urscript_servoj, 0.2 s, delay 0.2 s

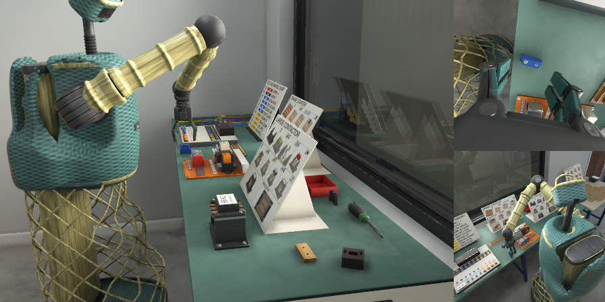R joints 119 -13 73 116 109 58 24, 335 308 88, 0 0 -100, 99 10 0, 78. Torso joints 622. Base. Camera 671 -1631 565, -7 96 -27, 100 6 -3
servoj([2.0846, -0.2350, 1.2810, 2.0235, 1.9010, 1.0147, 0.4113])
rq_move(78)
set_torso([0.622])
set_base([0.000, 0.000, 0.0000])

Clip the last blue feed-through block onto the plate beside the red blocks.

servoj([2.0690, -0.2410, 1.2636, 2.0217, 1.8862, 0.9983, 0.4145])
rq_move(131)
set_base([0.000, 0.000, 0.0001])
